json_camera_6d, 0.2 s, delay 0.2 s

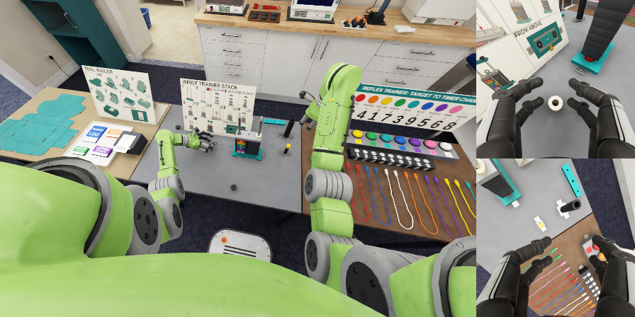R 305 -158 694, 5 26 96, 64 -75 17, 63, tips 18 -13 146, 18 66 147, -18 66 147, -18 -13 147. L -154 -95 918, 74 -1 67, 42 78 -45, 39, tips 18 27 147, 18 -28 147, -18 -28 147, -18 28 146. Base. Camera 796, 0 -50 -87
{"right": {"position": [0.305, -0.158, 0.694], "rotation": [-0.766, -0.610, 0.202, 0.640, -0.749, 0.168], "gripper": 0.063, "thumb": [0.018, -0.013, 0.146], "index": [0.018, 0.066, 0.147], "middle": [-0.018, 0.066, 0.147], "ring": [-0.018, -0.013, 0.147]}, "left": {"position": [-0.154, -0.095, 0.918], "rotation": [0.517, -0.621, -0.589, 0.423, 0.784, -0.455], "gripper": 0.039, "thumb": [0.018, 0.027, 0.147], "index": [0.018, -0.028, 0.147], "middle": [-0.018, -0.028, 0.147], "ring": [-0.018, 0.028, 0.146]}, "base": [0.000, 0.000, 0.000]}

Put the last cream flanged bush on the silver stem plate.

{"right": {"position": [0.305, -0.158, 0.694], "rotation": [-0.766, -0.610, 0.202, 0.641, -0.749, 0.168], "gripper": 0.063, "thumb": [0.018, -0.013, 0.147], "index": [0.018, 0.066, 0.147], "middle": [-0.018, 0.066, 0.147], "ring": [-0.018, -0.013, 0.147]}, "left": {"position": [-0.151, -0.088, 0.931], "rotation": [0.517, -0.621, -0.589, 0.424, 0.784, -0.454], "gripper": 0.039, "thumb": [0.018, 0.027, 0.147], "index": [0.018, -0.028, 0.147], "middle": [-0.018, -0.027, 0.147], "ring": [-0.018, 0.028, 0.146]}, "base": [0.000, 0.000, 0.000]}
